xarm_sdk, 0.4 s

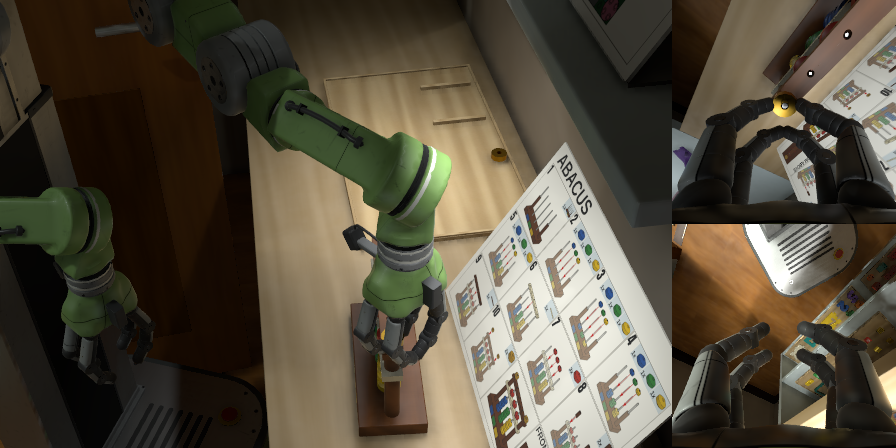R 168 -186 42, 0 0 -100, 46 89 0, 30, tips 18 -23 146, 18 23 147, -18 23 147, -18 -23 147. L 568 -171 173, 0 1 -100, 52 85 1, 20, tips 19 18 146, 18 -17 146, -18 -5 145, -18 5 145. Base. Camera 721 -855 982, -24 71 -66, 96 29 -4
right.set_servo_cartesian([168.3, -186.0, 42.1, 180.0, 0.0, 152.9])
right.set_gripper_position(200)
right.move_thumb(18.4, -22.9, 146.4)
right.move_index(18.4, 22.7, 146.7)
right.move_middle(-18.4, 22.7, 146.7)
right.move_ring(-18.4, -22.8, 146.7)
left.set_servo_cartesian([568.2, -171.4, 172.6, 179.6, -0.3, 148.6])
left.set_gripper_position(133)
left.move_thumb(18.5, 18.3, 146.2)
left.move_index(18.4, -17.4, 145.9)
left.move_middle(-18.4, -4.7, 145.2)
left.move_ring(-18.4, 4.8, 145.2)
base.move(0.0, 0.0, 0.0)

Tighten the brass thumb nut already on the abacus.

right.set_servo_cartesian([168.5, -186.1, 42.0, 180.0, 0.0, 152.9])
right.set_gripper_position(203)
right.move_thumb(18.4, -23.4, 146.7)
right.move_index(18.4, 23.4, 146.9)
right.move_middle(-18.4, 23.4, 146.9)
right.move_ring(-18.4, -23.4, 146.9)
left.set_servo_cartesian([566.6, -173.7, 173.7, 179.6, -0.4, 139.6])
left.set_gripper_position(34)
left.move_thumb(18.3, -6.1, 134.7)
left.move_index(18.4, 15.9, 128.4)
left.move_middle(-18.4, 24.7, 124.8)
left.move_ring(-18.4, -24.6, 124.8)
